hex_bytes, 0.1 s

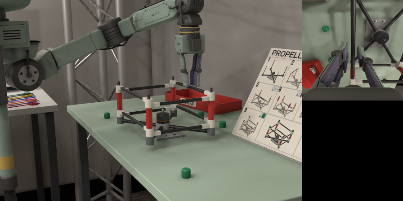R 121 224 1348, 0 100 0, -92 0 -39, 20. Base. Camera 389, -1 21 98, 100 3 0

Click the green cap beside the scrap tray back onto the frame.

7967A0784800800800B38800800800
